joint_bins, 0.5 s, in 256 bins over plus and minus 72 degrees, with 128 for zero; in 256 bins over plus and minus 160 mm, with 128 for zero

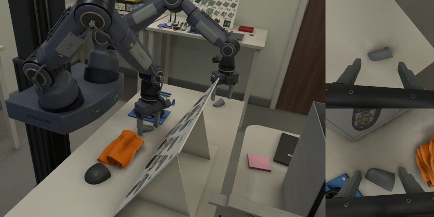R joints -5 46 19 114 -53 43 -92, 392 -71 813, 0 0 -100, -38 -92 0, 73. L joints 5 53 0 67 -23 60 -44, 603 262 848, 1 0 -100, 77 63 1, 73. Torso joints 489. Base. Camera 725 -910 1413, -28 83 -49, 93 36 7

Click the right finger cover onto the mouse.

128 128 128 128 128 128 128 126 128 128 128 128 128 128 128 169 128 128 128 128
